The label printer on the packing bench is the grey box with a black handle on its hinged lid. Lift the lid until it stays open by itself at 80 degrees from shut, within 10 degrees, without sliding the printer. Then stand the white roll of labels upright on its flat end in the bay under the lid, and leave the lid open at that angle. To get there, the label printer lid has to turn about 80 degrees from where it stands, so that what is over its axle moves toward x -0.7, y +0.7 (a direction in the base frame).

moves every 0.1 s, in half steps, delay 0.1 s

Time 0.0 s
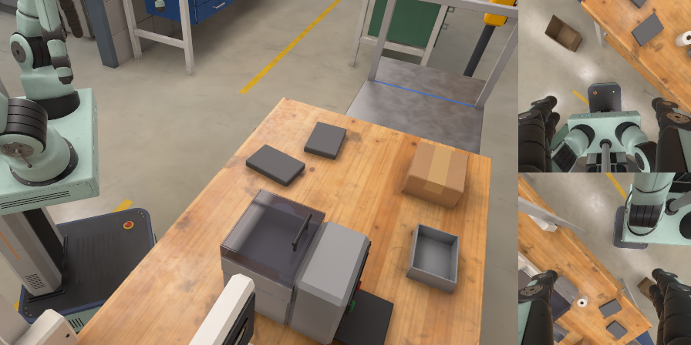C544 R416574412500600500469500595152t500408677i515590678m485590678e339546396 L436580512500600500531500405153t500592677i515409678m485409678e361544546

hold
R507502497500504500500t500504500i500497500m500497500
R517506490500510500500t500507500i500493500m500493500
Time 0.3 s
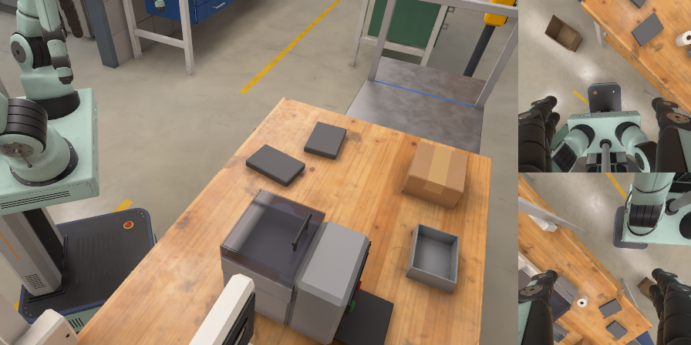C544 R416574412500600500470500595152t500409677i515590678m485590678e339546396 L436580512500600500530500405153t500592677i515409678m485409678e361544546

R532512483502520499500t500510500i500490500m500490500
R546518475503528497500t500510500i500490500m500490500
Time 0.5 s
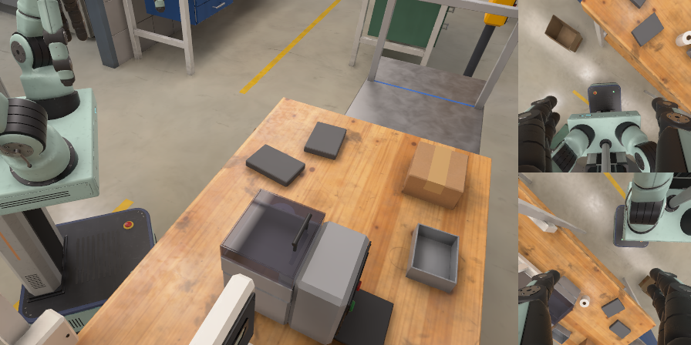C544 R419575411500600500477500597145t500415677i515583679m485583679e341545396 L436580512500600500530500405153t500592677i515409678m485409678e361544546

R557522470503534497500t500509500i500490500m500490500
R560524469501538497500t500507500i500489500m500489500
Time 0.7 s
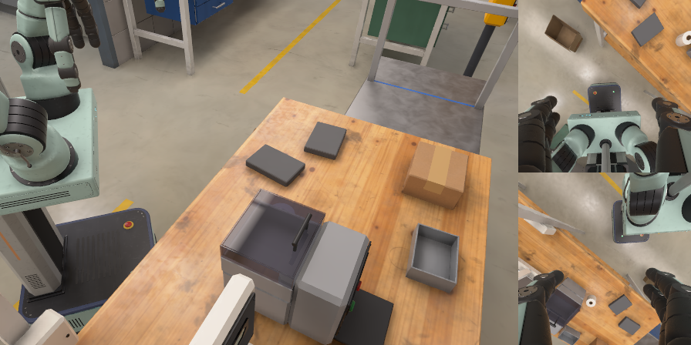C544 R425578407501600501489499599133t500422677i515577679m485577679e344545396 L436580512500600500531500405153t500592677i515409678m485409678e361544546

R562524468501540497500t500506499i500490499m500490499
R564524467502540495500t500506499i500490499m500490499
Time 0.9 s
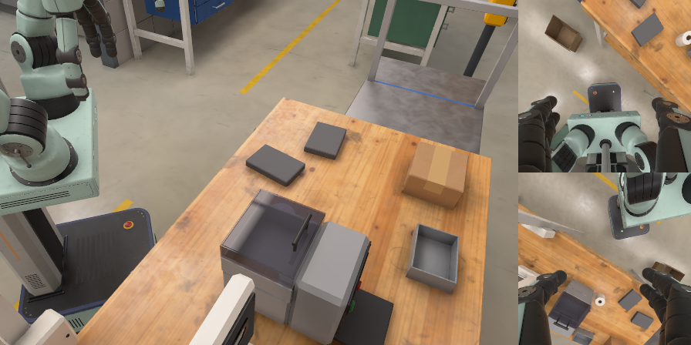C544 R432580404502600502503498600122t500426677i515570678m485570678e348544397 L436580512500600500531500405153t500592677i515409678m485409678e361544546

R563522465502538495500t500506500i500490500m500490500
R561524466502538495500t500507500i500489500m500489500
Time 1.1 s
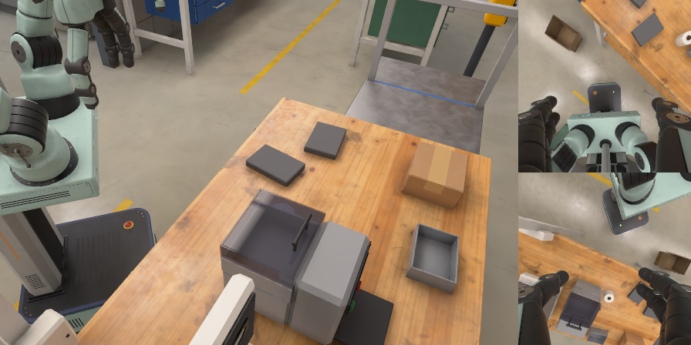C544 R438583400503600502517497598112t500429676i515564678m485564678e353543397 L436580512500600500531500405153t500592677i515409678m485409678e361544546

R562524468502538495500t500508500i500488500m500488500
R562524468502538495500t500509500i500488500m500488500
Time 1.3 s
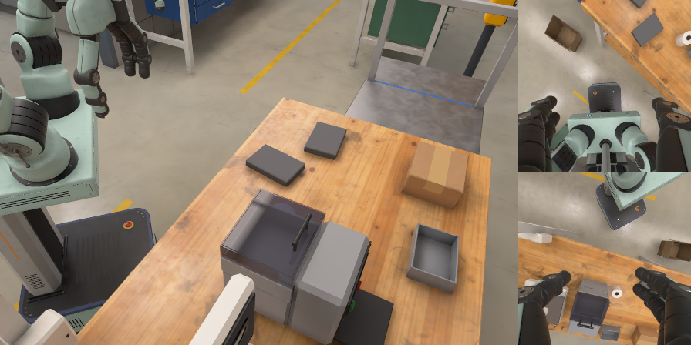C544 R445586397505600503531496595101t500434677i515557678m485557678e357543398 L436580512500600500531500405153t500592677i515409678m485409678e361544546

R564522467502540495500t500509500i500488500m500488500
R564524467502540495500t500509500i500488500m500488500
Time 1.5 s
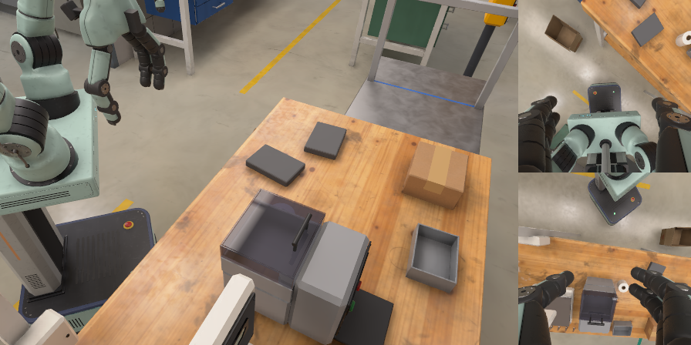C544 R452588393506600503544495590089t500439677i515550678m485550678e362543399 L436580512500600500531500405153t500592677i515409678m485409678e361544546

R564524467500538496500t500509500i500488500m500488500
R563524465500538496500t500509500i500488500m500488500
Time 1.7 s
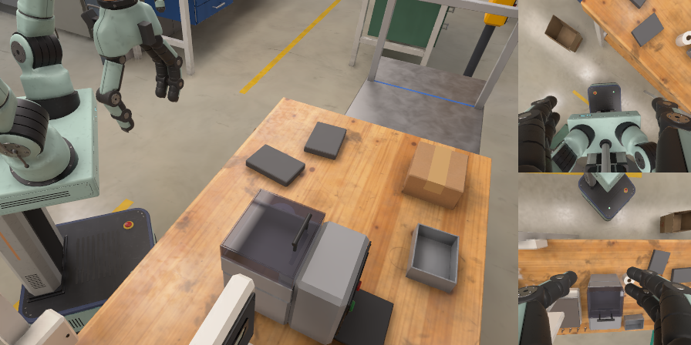C544 R459591390507600502556494582076t500445677i515543678m485543678e368543399 L436580512500600500531500405153t500592677i515409678m485409678e361544546

R564524467502538495500t500509500i500488500m500488500
R564524467502540495500t500510500i500489500m500489500
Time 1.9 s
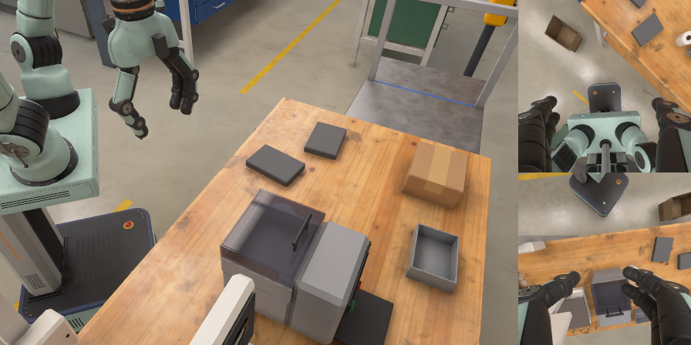C544 R465593386509600502567493574064t500450677i515536678m485536678e374544399 L436580512500600500531500405153t500592677i515409678m485409678e361544546

R562524468503540497500t500511500i500495500m500495500
R562524468503538497500t500511500i500496500m500496500
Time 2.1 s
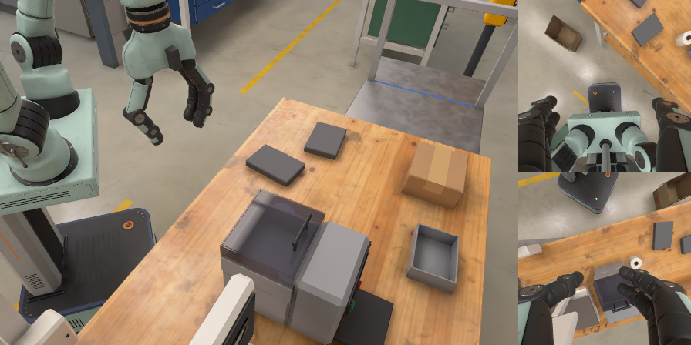C544 R472596383510600501577492563052t500456677i515531678m485531678e380545400 L436580512500600500531500405153t500592677i515409678m485409678e361544546

R564524467502538495500t500512500
R564524467500538496500t500501500i500499500m500499500
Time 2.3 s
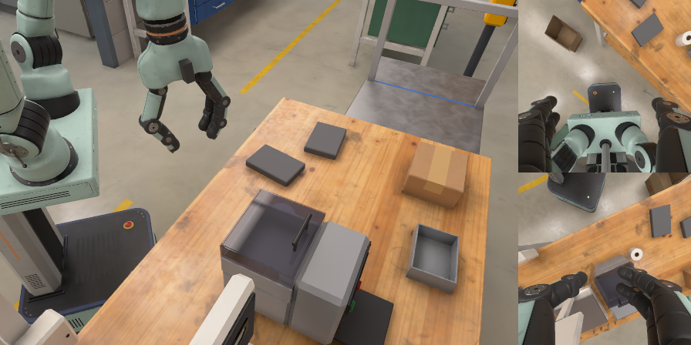C544 R479598379511599501585490551044t500463677i515529678m485529678e387546400 L436580512500600500531500405153t500592677i515409678m485409678e361544546

R564522467500538496500t500506499i500493499m500493499
R564524467502538495500t500502500i500499500m500499500
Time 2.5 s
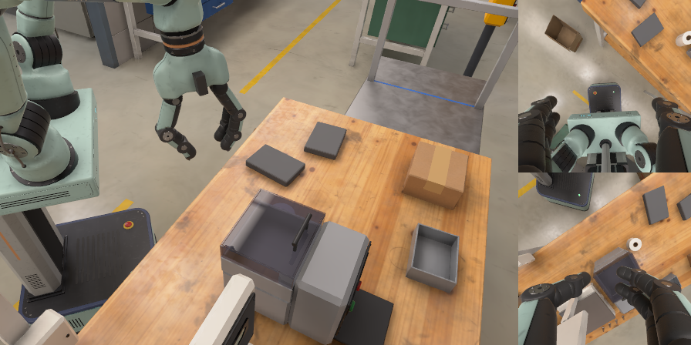C544 R485601376512599500591489539042t500464677i515528678m485528678e394549400 L436580512500600500531500405153t500592677i515409678m485409678e361544546

R564524467502540495500t500505500
R564524467502540495500t500502500i500500499m500500499
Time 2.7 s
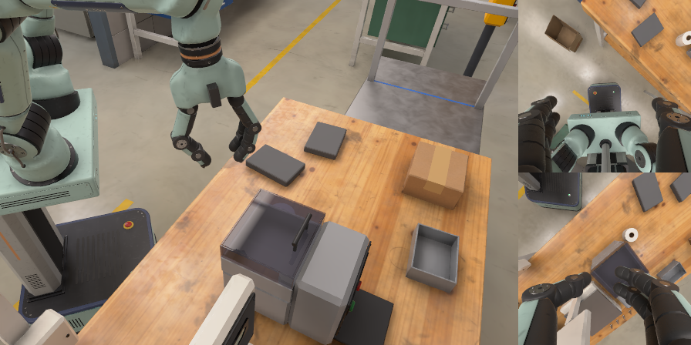C544 R492603372513599499596488525037t500467677i515527678m485527678e400552400 L436580512500600500531500405153t500592677i515409678m485409678e361544546

R564524467500538496500t500509497i500494498m500494498
R564524467500538496500t500502500i500501500m500501500
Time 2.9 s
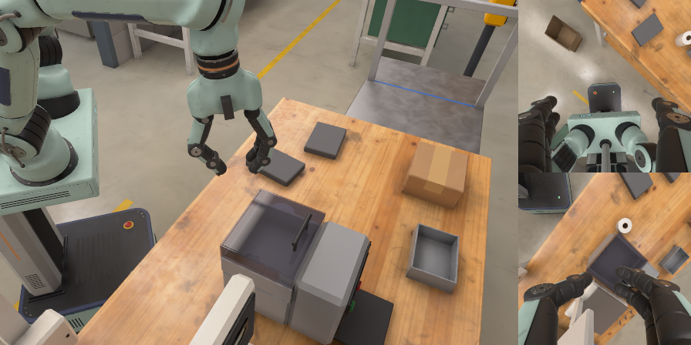C544 R499606369514599498598487511034t500470676i515526677m485526677e408556400 L436580512500600500531500405153t500592677i515409678m485409678e361544546

R564524467503538497500i500503501m500503501
R564526467503538497500
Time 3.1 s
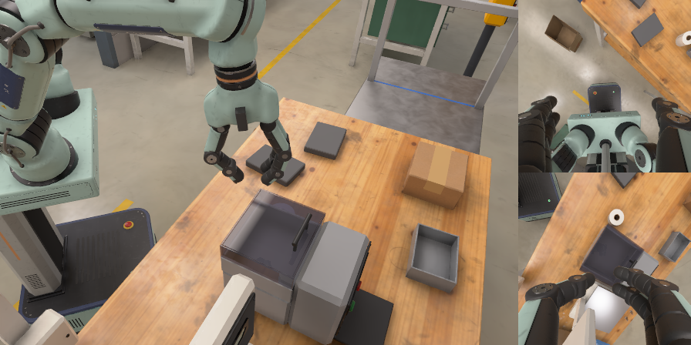C544 R506608365514599497599486497033t500471676i515526677m485526677e416561400 L436580512500600500531500405153t500592677i515409678m485409678e361544546

R562530468500538496500
R558532472500536496500
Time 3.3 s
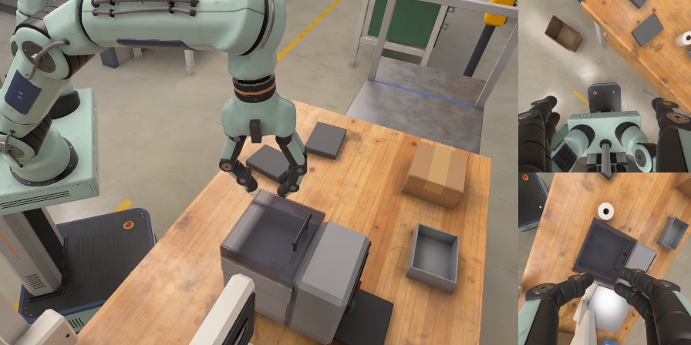C544 R512612362514599495597485483035t500470676i515528678m485528678e424569399 L436580511500600500531500405153t500592677i515409678m485409678e361544546

R551538473500534496500
R544550476503534497500
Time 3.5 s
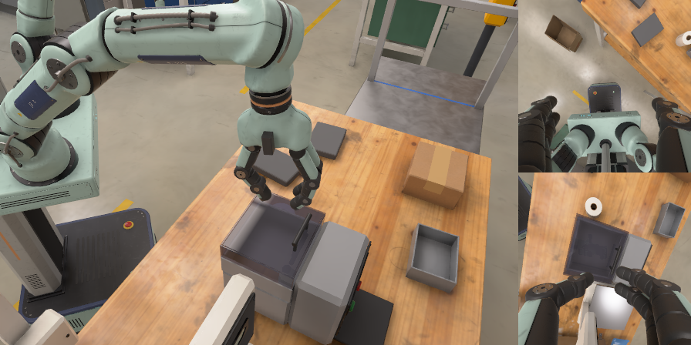C544 R518616359515599494594484471036t500470676i515528678m485528678e431576398 L436580512500600500531500405153t500592677i515409678m485409678e361544546

R536552482503530497500
R523546488501522497500
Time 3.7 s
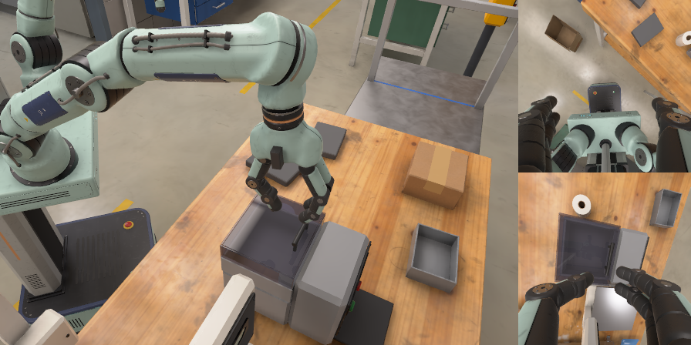C544 R522622357515599493590484460036t500470676i515528678m485528678e435582397 L437580511500600500531500405153t500592677i515409678m485409678e361544546

R513530494499512498500
R504514498499506498500
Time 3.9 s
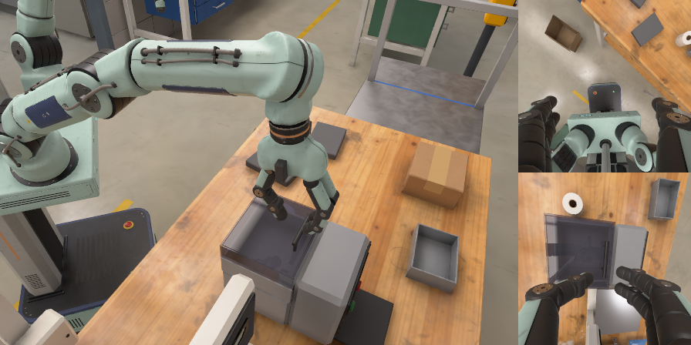C544 R523625356515599492588484455036t500470676i515528678m485528678e436583397 L436580512500600500530500405153t500592677i515409678m485409678e361544546

R502502499
hold
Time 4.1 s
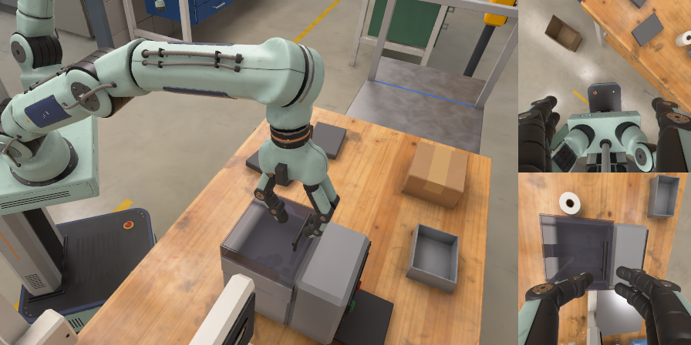C544 R523626356515599492587483454036t500470676i515528678m485528678e435582397 L436580512500600500531500405153t500592677i515409678m485409678e361544546

hold
R506514508t500501500i500499500m500499500
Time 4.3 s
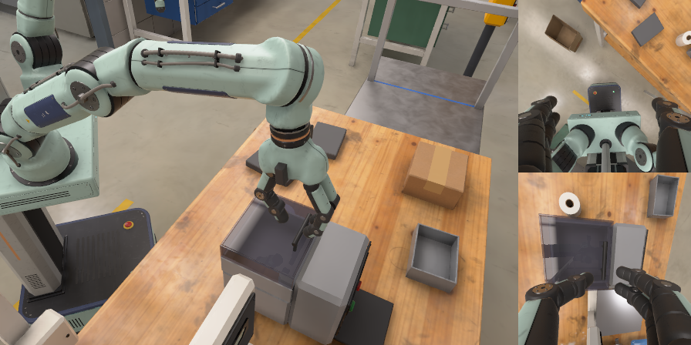C544 R523626356515599492587483454036t500470676i515528678m485528678e435582397 L436580512500600500531500405153t500592677i515409678m485409678e361544546

R512532517500498500500t500505500i500496500m500496500
R518548520
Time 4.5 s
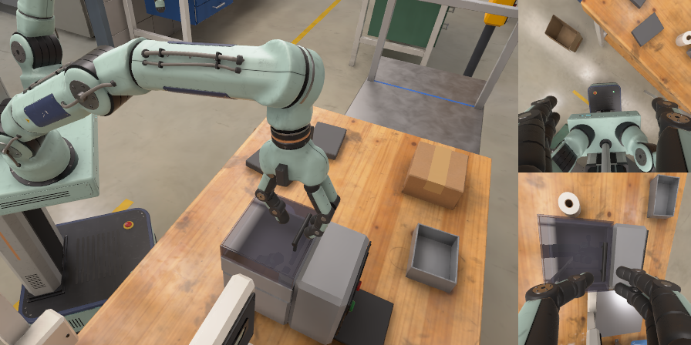C544 R524629357515599492588483455033t500472676i515527678m485527678e435581398 L436580512500600500530500405153t500592677i515409678m485409678e361544546

R518554516499498498500t500501500i500499500m500499500
R512550508t500504499i500497499m500497499
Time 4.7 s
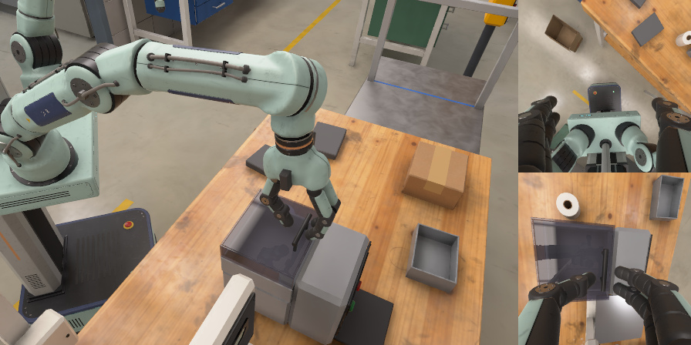C544 R527635359515599492588483455028t500475676i515525678m485525678e435581399 L436580512500600500531500405153t500592677i515409678m485409678e361544546

R507538501t500499500i500501500m500501500
R504522498t500503500i500498500m500498500
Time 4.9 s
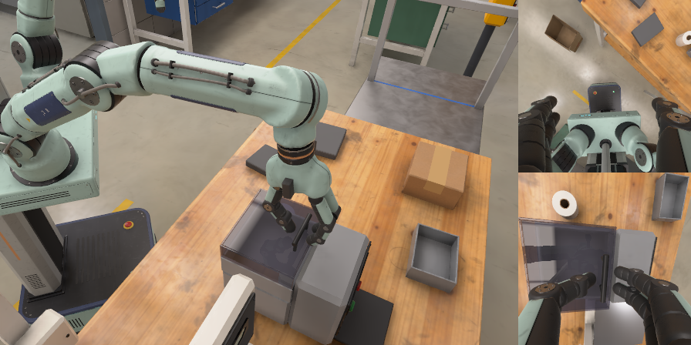C544 R527639360516598492588482456027t500476676i515524677m485524677e435581399 L436580512500600500531500405153t500592677i515409678m485409678e361544546

Rt500505499i500497500m500497500
Rt500507498i500495499m500495499
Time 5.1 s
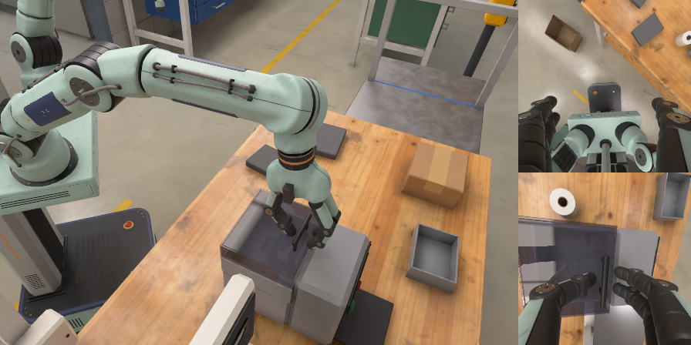C544 R528640359516598492588482456025t500477676i515524678m485524678e435581398 L436580512500600500531500405153t500592677i515409678m485409678e361544546

Rt500500501i500500501m500500501
Rt500501501i500498501m500498501
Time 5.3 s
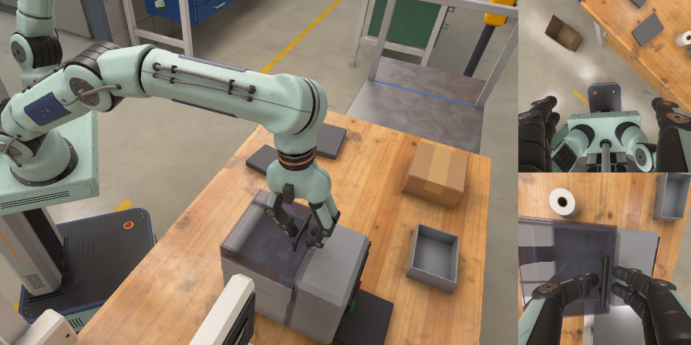C544 R528640359516598492588482456021t500479676i515522678m485522678e435581398 L436580512500600500531500405153t500592677i515409678m485409678e361544546

Rt500502502i500497501m500497501
Rt500504500i500495500m500495500
Rt500505500i500494500m500494500
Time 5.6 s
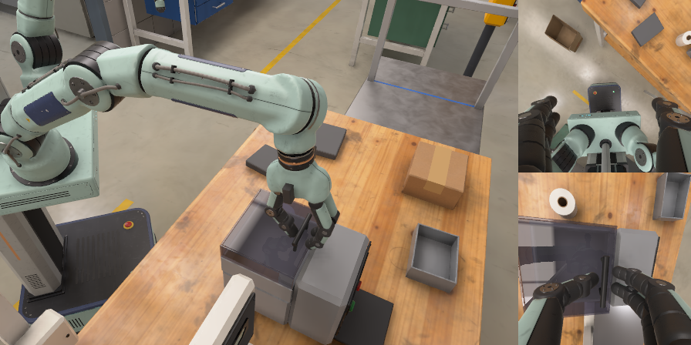C544 R528640359516598492588482456017t500481677i515520678m485520678e435581398 L436580512500600500531500405153t500592677i515409678m485409678e361544546

Rt500505500i500495500m500495500
Rt500505500i500495500m500495500
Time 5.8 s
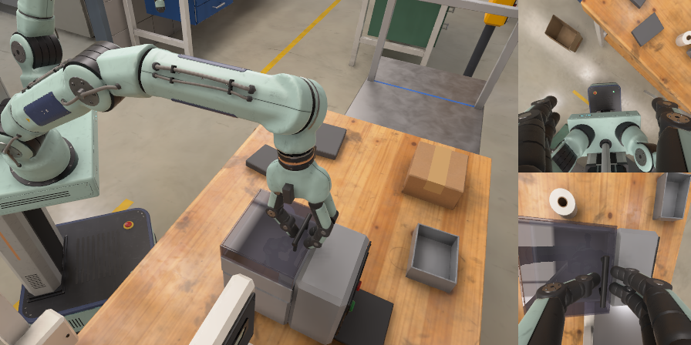C544 R528640359516598492588482456011t500483677i515517678m485517678e435581398 L436580512500600500530500405153t500592677i515409678m485409678e361544546

Rt500505500i500494500m500494500
Rt500505500i500495500m500495500
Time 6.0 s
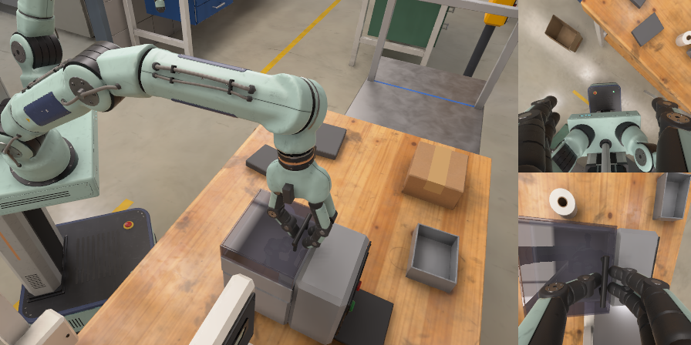C544 R528640359516598492588482456005t500486677i515514678m485514678e435581398 L436580512500600500531500405153t500592677i515409678m485409678e361544546

Rt500505500i500494500m500494500
R498498501t500501500i500499500m500499500
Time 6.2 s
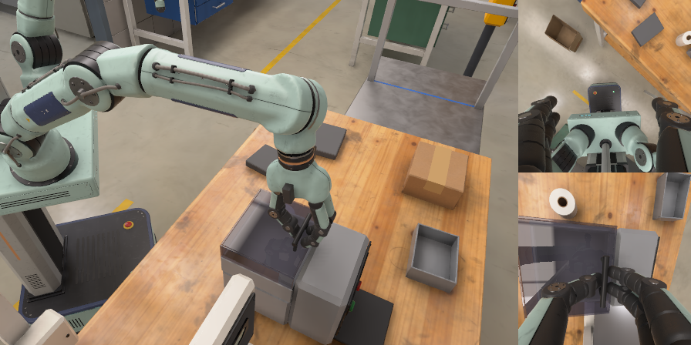C544 R528640359516598492588482456000t500489677i515511678m485511678e435581398 L436580512500600500530500405153t500592677i515409678m485409678e361544546

R493486503498500496500t500503498i500498498m500498498
R485472507496500491500t500505497i500497498m500497498
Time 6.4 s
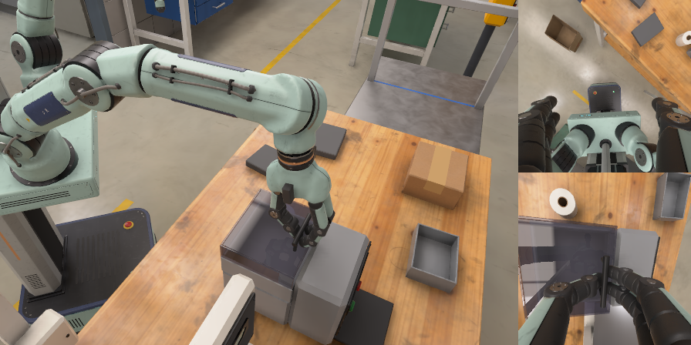C544 R527640359516598492588482456000t500490677i515509678m485509678e433579399 L436580512500600500531500405153t500592677i515409678m485409678e361544546

R474458511492500486500t500507497i500496498m500496498
R468452517490500483500t500507497i500496499m500496499
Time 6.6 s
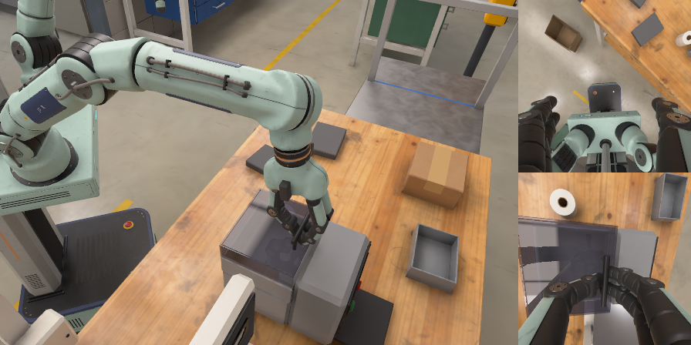C544 R526637360520598490587478456000t500491676i515508677m485508677e427571400 L437580511500600500530500405153t500592677i515409678m485409678e362544546

R461450520489500481500
R455452522490500478500
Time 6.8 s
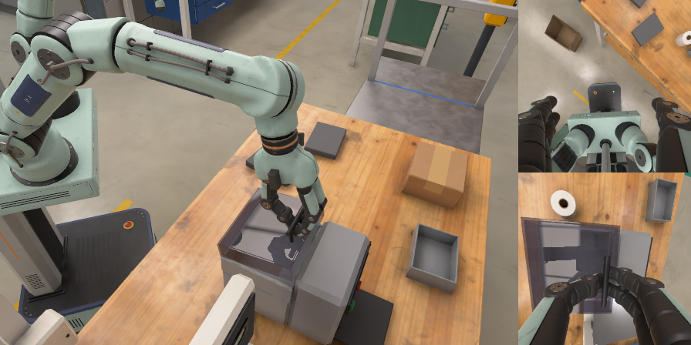C544 R522632362526595486585470457000t500492676i515507677m485507677e417562401 L436580512500600500531500405153t500592677i515409678m485409678e362544546

R450454525490500478500i500497499m500496499
R442458528488500479500
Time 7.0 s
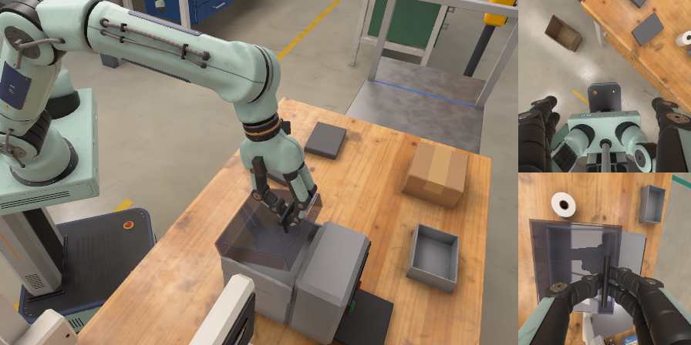C544 R518627364534592483582462458000t500492676i515507677m485507677e406554402 L436580512500600500530500405153t500592677i515409678m485409678e362544546

R439464530488500479500i500497499
R433472532488500477500
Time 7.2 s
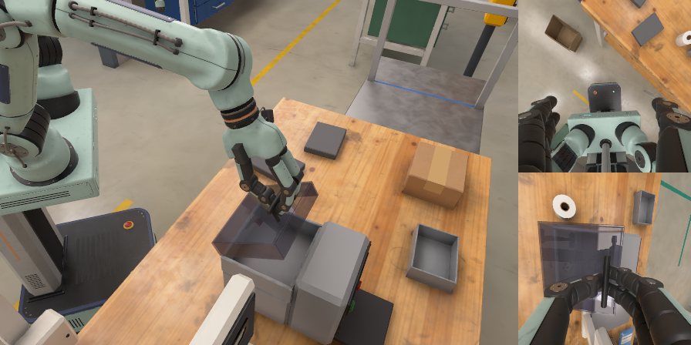C544 R512623367542588478579453460000t500492676i515507677m485507677e394548402 L436580512500600500531500405153t500592677i515409678m485409678e362544546

R430480534488500477500
R426490535489500476500
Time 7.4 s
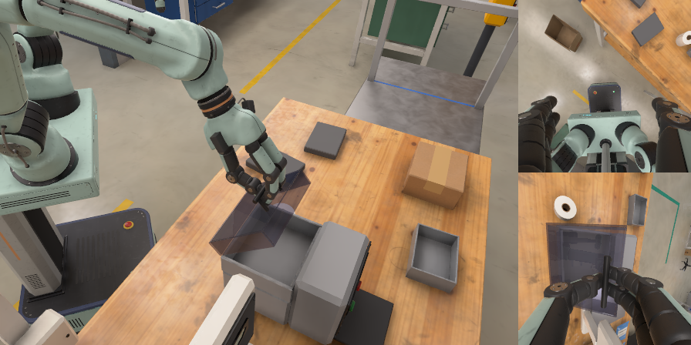C544 R505620371549583474574444463000t500492676i515506677m485507677e381545400 L436580512500600500531500405153t500592677i515409678m485409678e362544546

R428498534490502478500
R433504532491502480500t500506498i500497499
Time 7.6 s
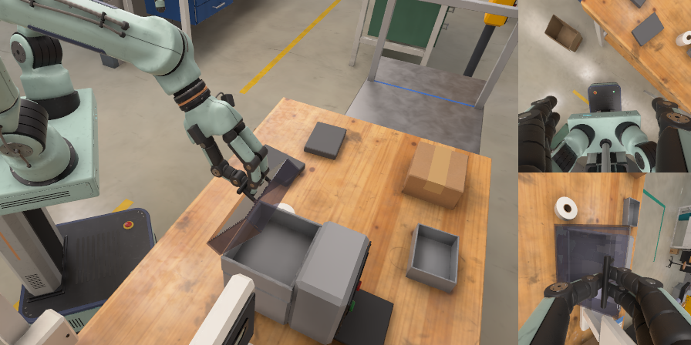C544 R498619375557577471569436466000t500492676i515506677m485506677e370544398 L436580512500600500530500405153t500592677i515409678m485409678e362544546

R442510528492500482500
R457510521493500485500
